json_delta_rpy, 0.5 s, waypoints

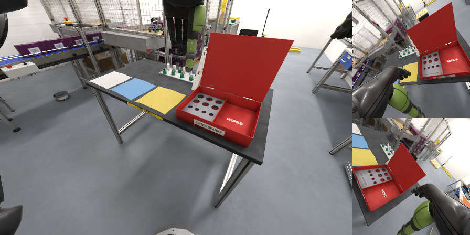R 453 -366 434, 0 0 -100, 100 0 0, 96, tips 15 -12 123, 21 106 124, 4 106 125, -13 107 122, -28 104 102. L 426 2 395, 0 0 -100, -100 0 0, 96, tips 15 12 123, 21 -106 124, 4 -106 125, -13 -107 122, -28 -104 102. Base. Head 5 42. Camera 103 5 490, 74 6 -67, 9 -100 0

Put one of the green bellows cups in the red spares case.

{"right": {"position": {"x": 1.4, "y": 1.4, "z": -0.1}, "rotation": {"roll": 0.0, "pitch": 0.1, "yaw": 0.0}}, "left": {"position": {"x": 1.4, "y": 1.4, "z": -0.5}, "rotation": {"roll": 0.0, "pitch": 0.1, "yaw": 0.0}}, "base": {"forward": 71.5, "left": 136.1, "turn_left": -10.2}}
